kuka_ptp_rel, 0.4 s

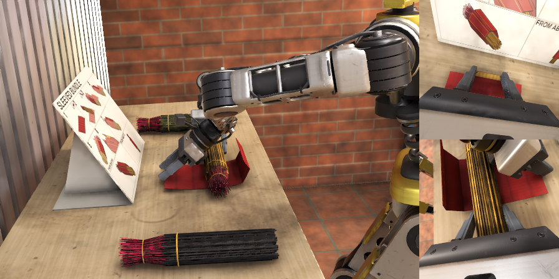R joints 61 11 -54 42 -91 91 -97, 520 -51 31, -30 55 -78, 88 48 0, 57. L joints 79 10 -114 76 -146 78 117, 589 107 25, 68 37 -63, 48 -88 0, 55. Torso joints 406. Base. Camera -47 1108 544, 42 -84 -35, -90 -43 -5

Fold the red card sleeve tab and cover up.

R: GRIP(30.0)
L: PTP_REL {A1 -0.66, A2 0.02, A3 -0.11, A4 -0.57, A5 -0.54, A6 -0.85, A7 0.30}
L: GRIP(69.6)
